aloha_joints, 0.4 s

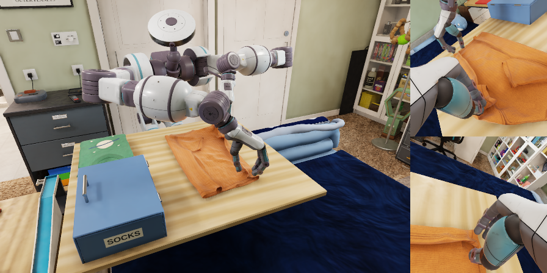R joints -40 145 76 76 108 -51 -13, 924 -102 907, 0 -3 -100, 64 76 -3, 33, tips 22 31 153, 30 84 155, 6 84 154. L joints 136 48 -86 131 75 -72 65, 598 20 948, -10 -8 -99, -90 43 5, 0, tips 19 -52 154, 29 -61 154, 6 -64 155. Torso joints 268. Base. Camera 1467 -595 1407, -76 46 -46, 53 85 -2
[2.378, 0.830, -1.504, 2.290, 1.310, -1.258, 1.126, 0.00, 0.019, -0.052, 0.154, 0.029, -0.061, 0.154, 0.006, -0.064, 0.155, -0.706, 2.539, 1.319, 1.333, 1.887, -0.887, -0.219, 0.27, 0.022, 0.031, 0.153, 0.030, 0.084, 0.155, 0.006, 0.084, 0.154, 0.268, 0.000, 0.000, 0.000]

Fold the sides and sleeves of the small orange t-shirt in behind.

[2.379, 0.831, -1.503, 2.291, 1.310, -1.258, 1.126, 0.00, 0.025, -0.083, 0.141, 0.028, -0.042, 0.146, 0.007, -0.054, 0.149, -0.685, 2.535, 1.295, 1.375, 1.843, -0.865, -0.178, 0.28, 0.022, 0.030, 0.153, 0.030, 0.085, 0.155, 0.006, 0.084, 0.155, 0.268, 0.000, 0.000, 0.000]
